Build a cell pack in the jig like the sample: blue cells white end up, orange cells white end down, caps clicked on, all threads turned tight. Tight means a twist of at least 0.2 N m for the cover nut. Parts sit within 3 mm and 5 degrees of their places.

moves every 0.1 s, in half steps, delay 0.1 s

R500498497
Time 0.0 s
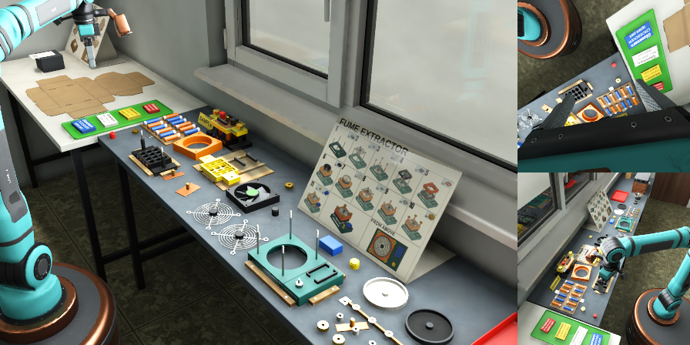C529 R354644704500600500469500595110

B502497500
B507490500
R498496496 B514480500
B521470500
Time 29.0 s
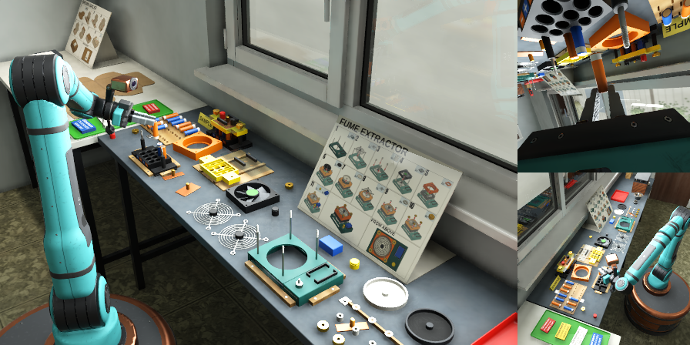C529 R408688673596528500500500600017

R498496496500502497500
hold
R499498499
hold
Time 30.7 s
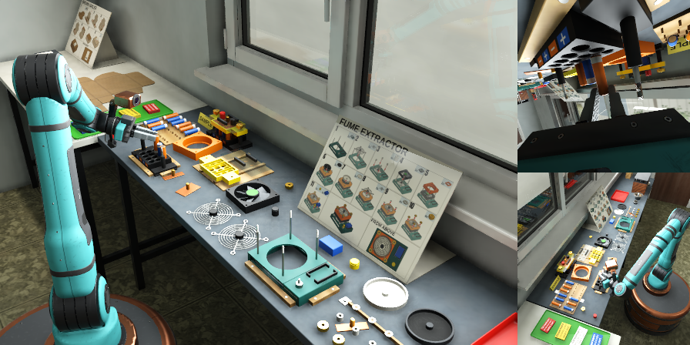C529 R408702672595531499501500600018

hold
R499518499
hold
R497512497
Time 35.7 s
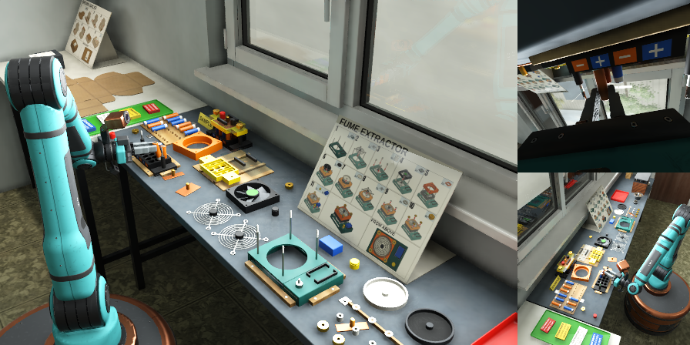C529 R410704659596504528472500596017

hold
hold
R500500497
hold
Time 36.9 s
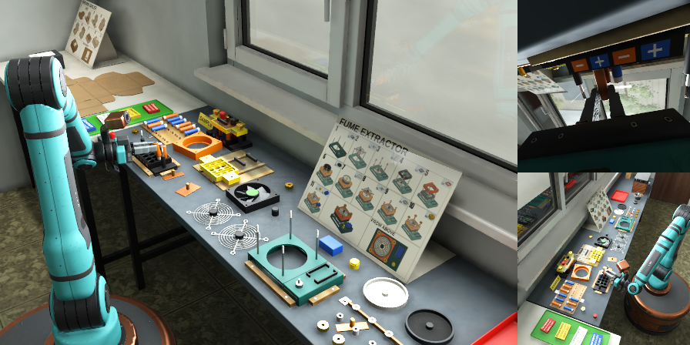C529 R410704659596504529471500596017

hold
R501500493
R501502493
R498502493
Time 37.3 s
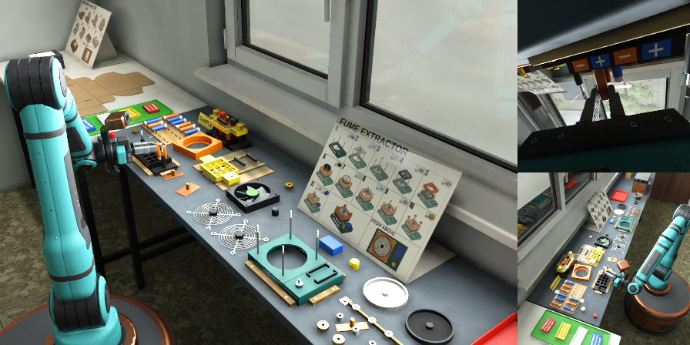C529 R410704659596504529471499596017

R497502494
R496502496
R494502497
R494502500
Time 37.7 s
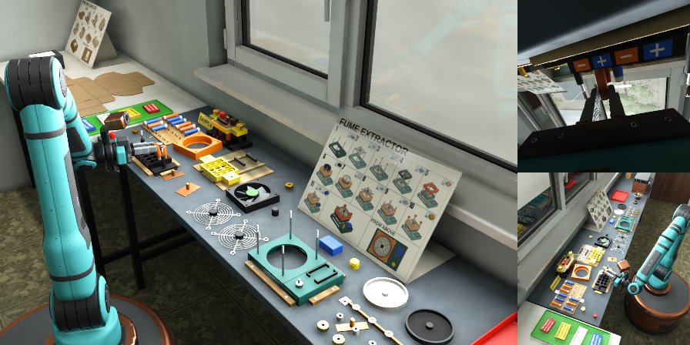C529 R410704658596503529471499596017

hold
hold
R500500497
hold
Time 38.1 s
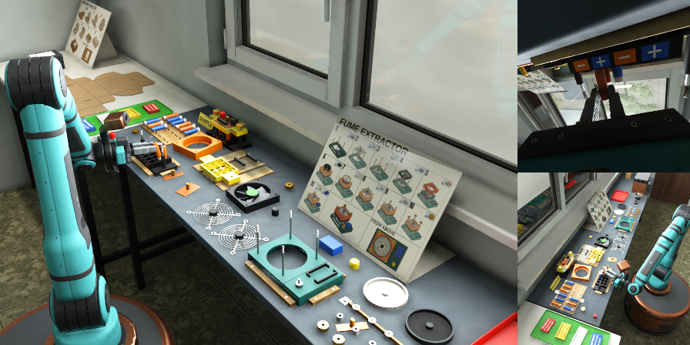C529 R409704658596504529471500596017

R501502496
hold
R500502497
R500502500499502501500
R500502503
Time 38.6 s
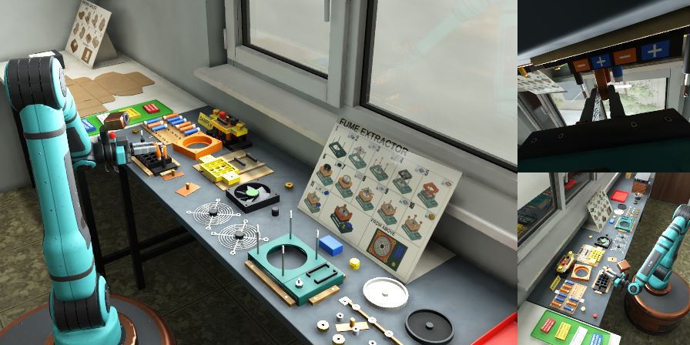C529 R409704658596504529471500596017

R502502504
R504502504
R506502503
hold
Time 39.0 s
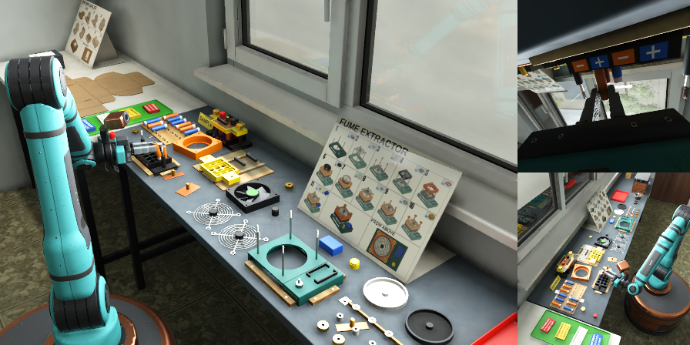C529 R409704659596504528472500596017

R506502500
R507502498
hold
R506500497
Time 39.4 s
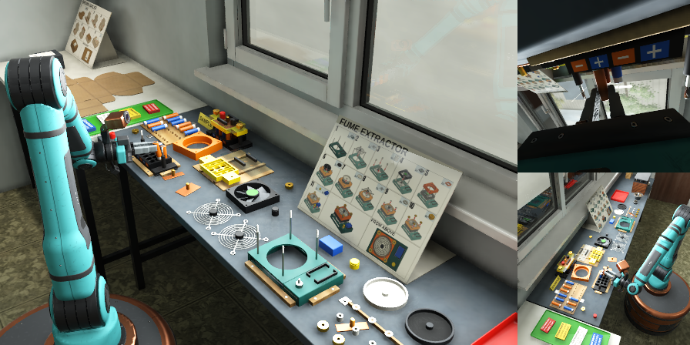C529 R410704659596504528472500596017

R504500496
R504502493
hold
R501502493
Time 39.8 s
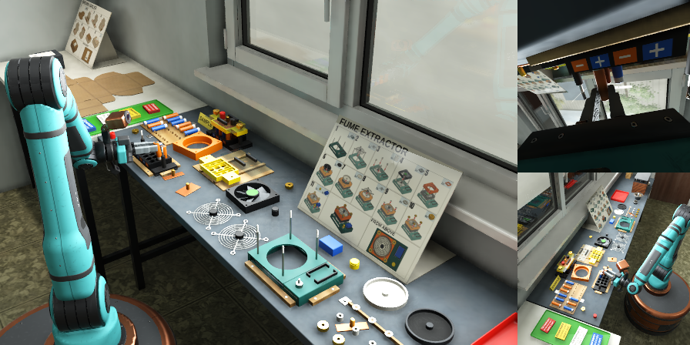C529 R410704659596504529471500596017

R498502493
R497502492
hold
R494502492
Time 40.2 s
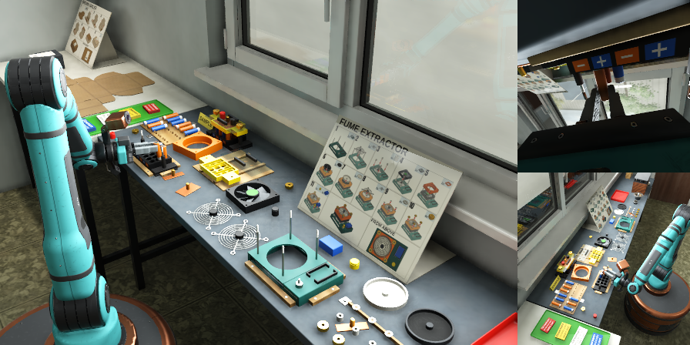C529 R410704658596503529471499596017

R493502493
R491502495
R493500496
R498500496
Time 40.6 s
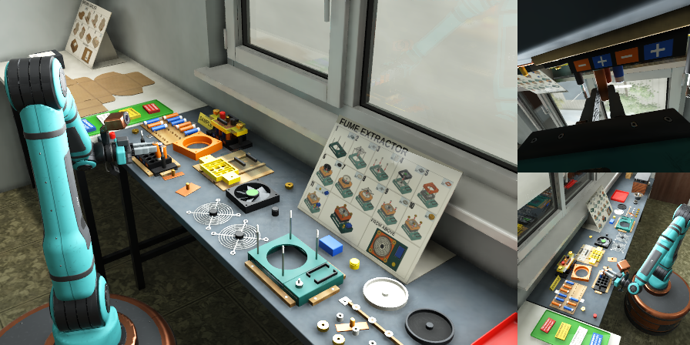C529 R409704658596504529471500596017

R501502499500498503500
hold
R501504499500498500500
R501504499500498500500
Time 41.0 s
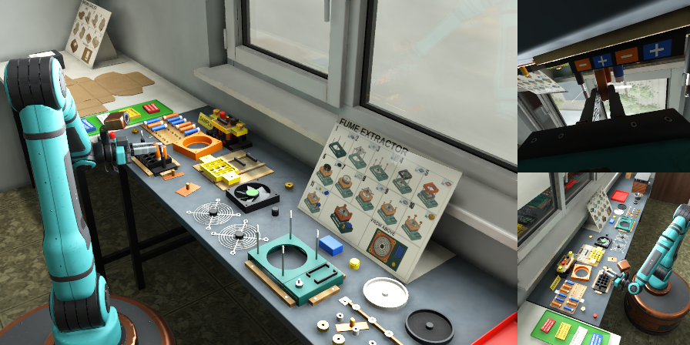C529 R409704658596504529471500596017

R500504500
R499502501
R497502503
R499502504
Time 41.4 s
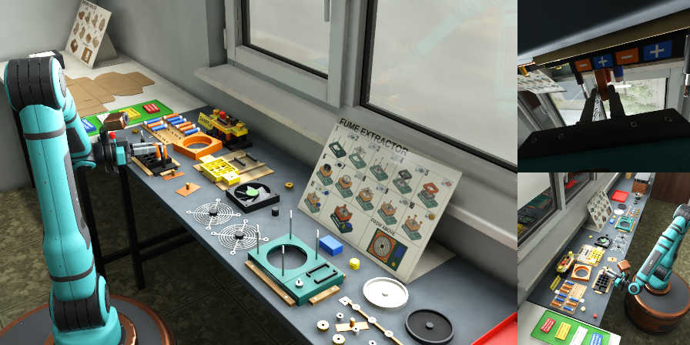C529 R409704658596503529471500596017

R500500503
R499498501
R497500503
hold
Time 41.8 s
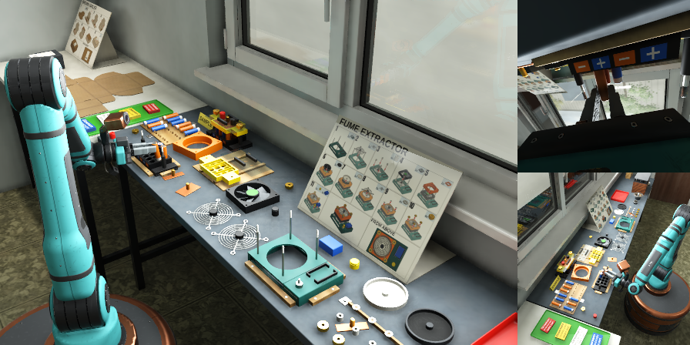C529 R409705658595504529471500596017

R499500504
R500500506
R502502507
hold
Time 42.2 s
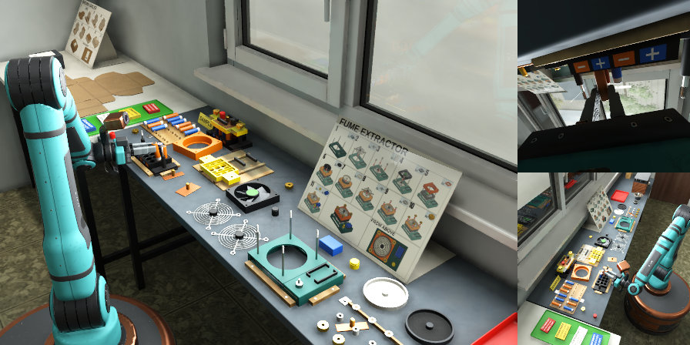C529 R409705659596504529471501596017

R502500507
R503500503503500503500
R503500500503502503500
R501502493503506503500
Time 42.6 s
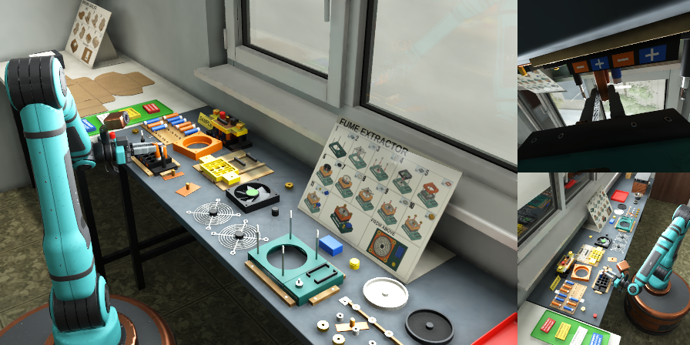C529 R409705659596504528472501596017

R501500490501510501500
R501500493501510501500
R501498499500508500500
R500498500
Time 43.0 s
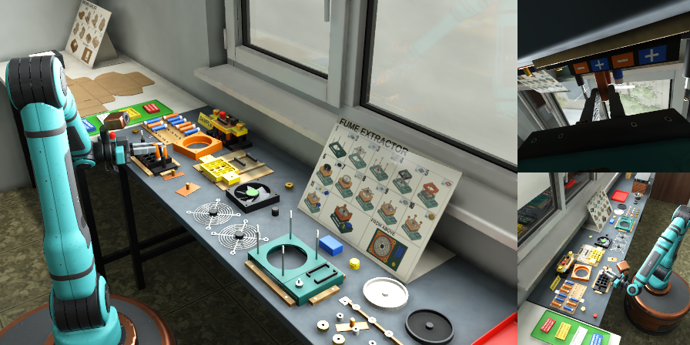C529 R409705659597505525475500597017

hold
R499500499
R500502497501498501500
hold
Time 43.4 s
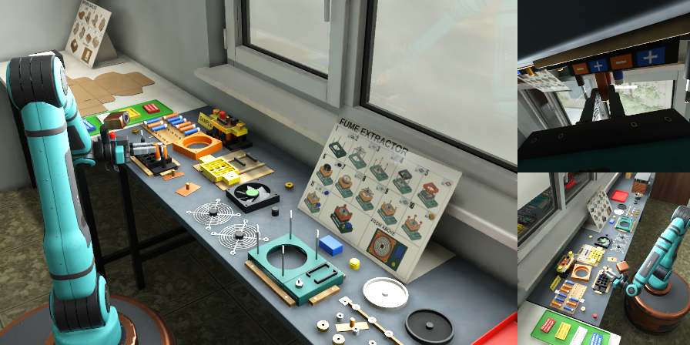C529 R409705659597505523477500597017

R500502497
R499502499
R499502499
R499502499500500503500
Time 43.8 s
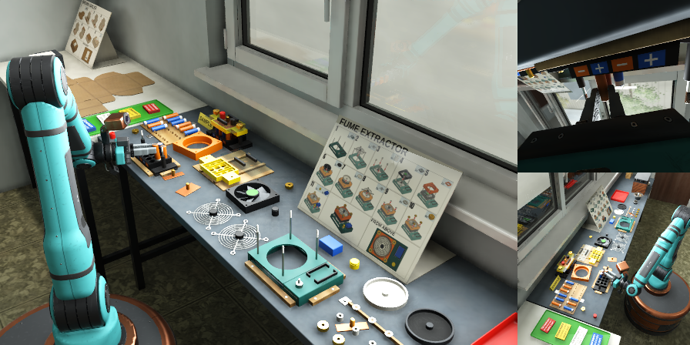C529 R409706659597506523477500597017

R499502499
R497502497
R497504497
hold
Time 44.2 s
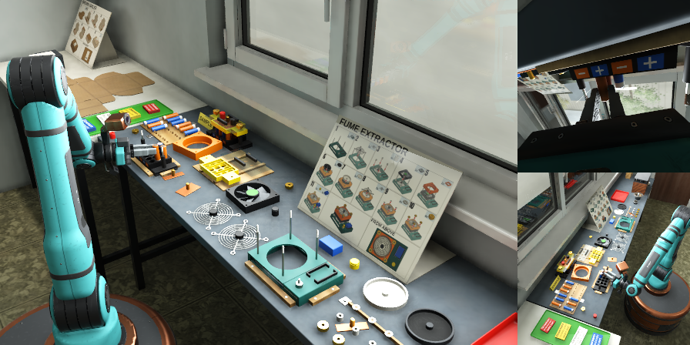C529 R409707659597507523477499597017

R499504499501500501500
hold
R500502497
R500502497
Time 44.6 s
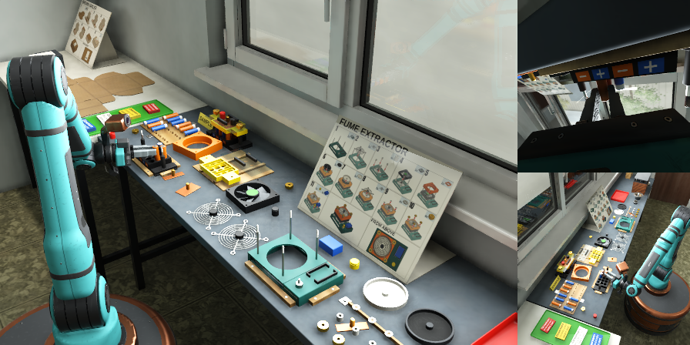C529 R409708659597507523477499597017

R499502499
R499502499
R499502499501498501500
R499502499
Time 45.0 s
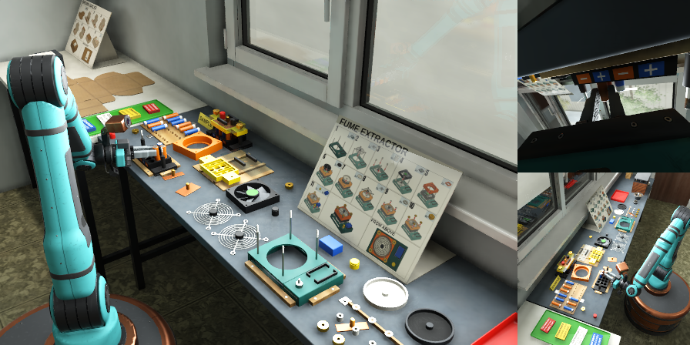C529 R409709659597507523477499597017

R499502499
R499502499
R499502499
R497502497
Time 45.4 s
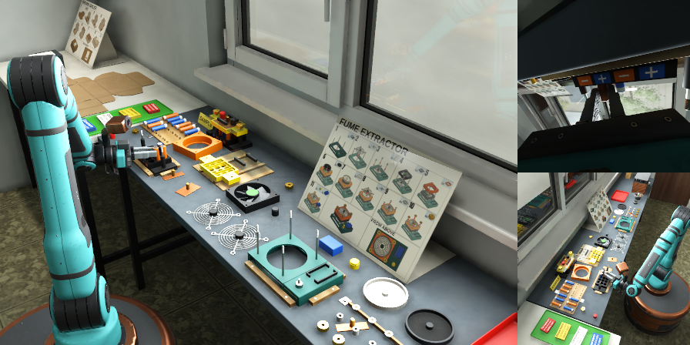C529 R409709659597508524476498597017

R497502497
R497504497
R499504499
hold
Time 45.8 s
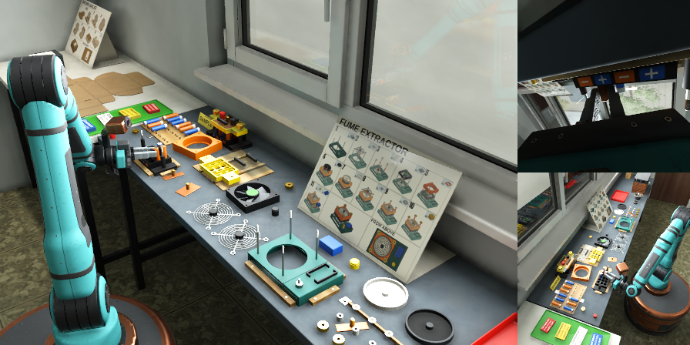C529 R409710659597507524476498597017

R499502499500500500500
hold
R500500497501500499500
R499498499500500500500
